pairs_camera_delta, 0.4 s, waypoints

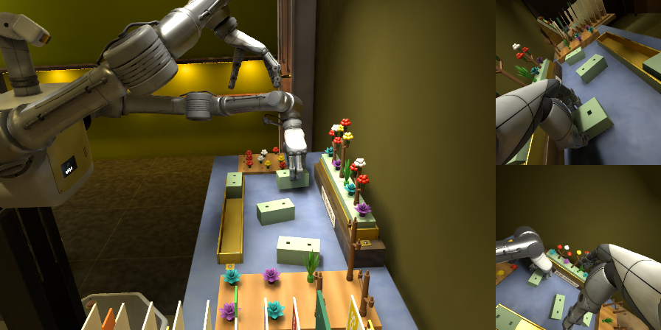R 15 -228 980, 5 91 42, 100 -4 -2, 104, tips 9 -10 133, 25 112 135, 7 113 135, -11 113 131. L 152 26 1202, 5 91 42, -14 -41 90, 46, tips 13 -18 134, 26 -81 135, 7 -81 136, -11 -46 60. Base. Camera 586, -5 -91 -42

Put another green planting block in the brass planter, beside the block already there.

R: position x=+0 y=+0 z=+0 | L: position x=-69 y=-9 z=-48 rotation rx=-3.1 ry=-24.3 rz=-13.7 grip=-15 thumb thumb_x=+0 thumb_y=-18 thumb_z=-3 index index_x=-1 index_y=+8 index_z=-1 middle middle_x=+0 middle_y=+9 middle_z=-3 ring ring_x=+0 ring_y=+0 ring_z=+0 | base forward=+0 left=+0 turn_left=+0.0
